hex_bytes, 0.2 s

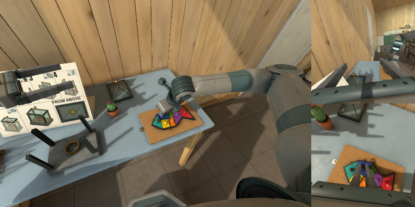R 41 548 418, -21 93 29, 81 0 59, 14. L -334 287 388, 75 14 65, 66 1 -75, 128. Camera 599, 0 75 66, 100 0 0

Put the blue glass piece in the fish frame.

80080A80F800800800FFF800800800800800800000
